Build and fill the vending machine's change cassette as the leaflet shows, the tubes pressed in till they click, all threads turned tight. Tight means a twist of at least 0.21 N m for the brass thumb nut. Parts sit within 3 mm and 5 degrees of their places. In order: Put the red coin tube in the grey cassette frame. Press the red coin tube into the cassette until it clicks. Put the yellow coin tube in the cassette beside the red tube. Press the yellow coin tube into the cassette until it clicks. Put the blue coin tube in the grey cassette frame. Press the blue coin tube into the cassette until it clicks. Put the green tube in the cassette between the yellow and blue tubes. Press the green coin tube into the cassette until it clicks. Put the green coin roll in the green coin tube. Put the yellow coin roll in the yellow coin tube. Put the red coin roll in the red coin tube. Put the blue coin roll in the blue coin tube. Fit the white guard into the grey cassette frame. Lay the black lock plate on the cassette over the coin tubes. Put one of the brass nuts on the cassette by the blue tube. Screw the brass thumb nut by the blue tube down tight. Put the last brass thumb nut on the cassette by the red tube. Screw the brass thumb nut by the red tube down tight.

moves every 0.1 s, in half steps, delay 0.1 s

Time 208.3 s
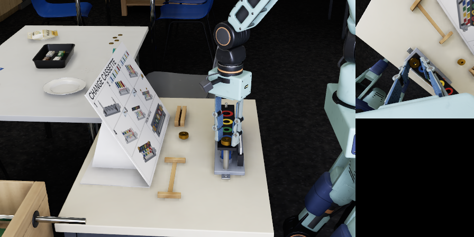C527 R531656536500600500413500549038e578520502

R498498499500388500500
R500500500500390500500
R500500500500390500500
R500500500500390500500e503490532
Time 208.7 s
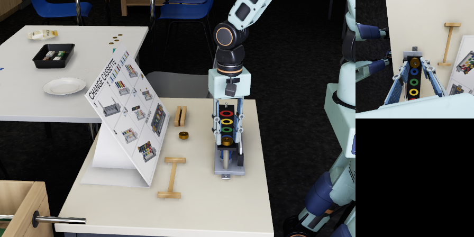C527 R531656536500600500405500469038e579516512

R500500500500390500500
R500500500502388501500
R500500500500390500500
R500500500500390500500
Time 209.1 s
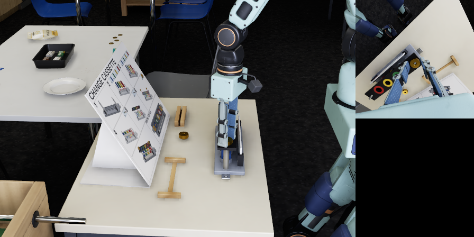C527 R531656536500600500460500408038e579514519

R499500502500390500500
R500500500500388500500
R500500500500390500500
R500500500502390501500e501498518
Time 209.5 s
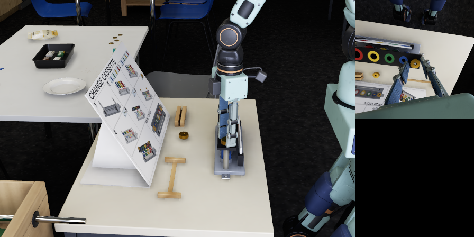C527 R531656536500600500542500409038e579513526

R500500500502390501500
R501500498500390500500
R500500500500390500500
R500498500500388500500
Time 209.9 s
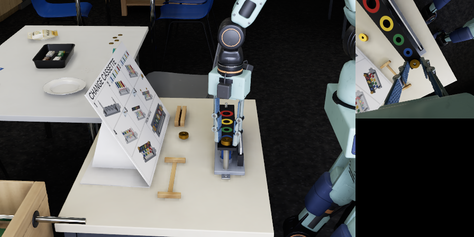C527 R531656536500600500595500469038e579512531

R500500500502390501500
R500500500502390501500
R502500501501390498500
R502500501501390498500
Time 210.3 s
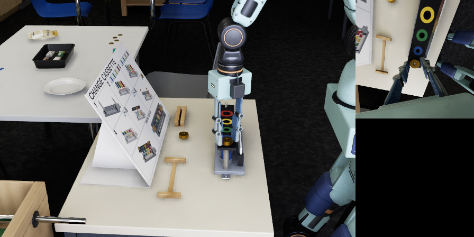C527 R531656536499600500586500551038e579512537

R500500500500400500500e500502515
R500500500500416500500
R498500499500442500500
R500500500500474500500
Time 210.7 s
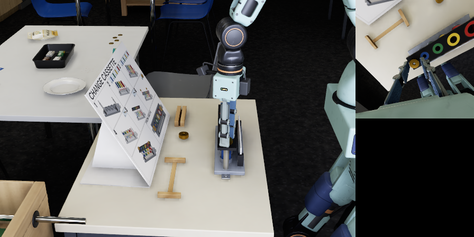C527 R531656536500600500529500596038e579512541

R500500500
hold
R500500500500502500482
hold
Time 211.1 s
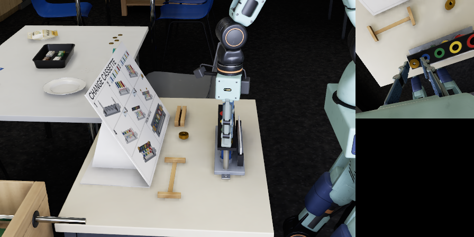C527 R531656536500600500518500598038e579512542

R500500500
hold
hold
hold
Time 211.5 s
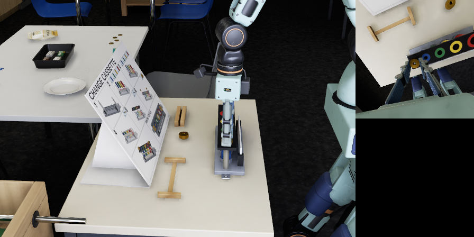C527 R531656536500600500518500598029e579512541

hold
hold
R499500502500514500500
R499500502500538500500
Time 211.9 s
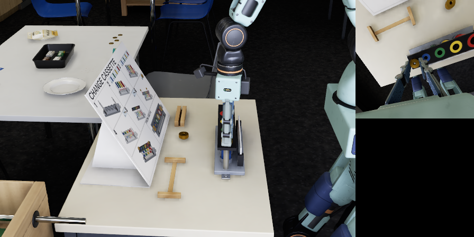C527 R531656536500600500519500598028e579512542

R499500502500566500500
R499500502500588500500
R501500503499600502500
R501500503499604502500
